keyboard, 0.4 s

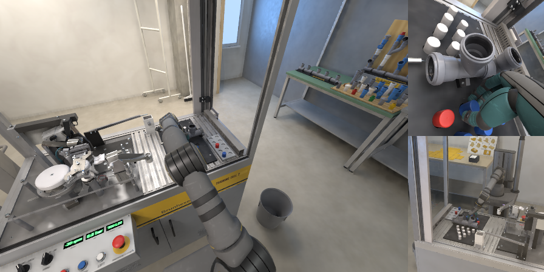R -110 596 619, -4 99 -15, 50 15 85, 15, tips 13 26 104, 18 53 105, 4 53 105. Base. Camera 619, 0 65 76, 100 0 0

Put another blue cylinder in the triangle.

> d2 f3 w2 l1 x14
